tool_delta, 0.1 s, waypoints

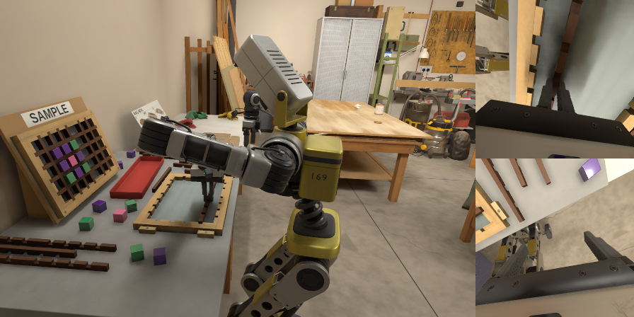R 68 405 1284, 0 100 0, 29 0 96, 110. L -88 506 949, 4 100 -1, -100 4 7, 11. Base. Camera 536, 1 35 94, 100 -3 0

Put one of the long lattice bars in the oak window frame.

R501499500500500500500 L500501505496500500489 B500500500
